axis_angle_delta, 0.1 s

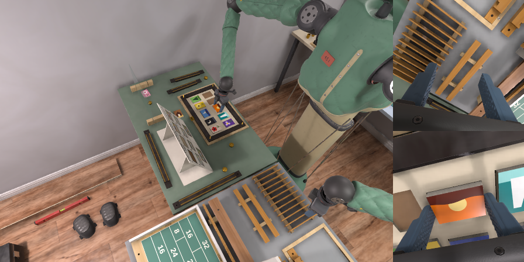R 435 -423 27, 19 1 -98, -2 100 1, 67. L 504 409 333, 0 0 -100, 92 39 0, 58. Base. Camera 1039 434 1267, -25 -50 -83, -89 45 1

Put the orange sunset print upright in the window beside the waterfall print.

right position: -0.1 0.1 0.0; rotation: -0.22 -0.97 -0.05 0.5; gripper: 6.2
left position: 0.0 0.0 0.0
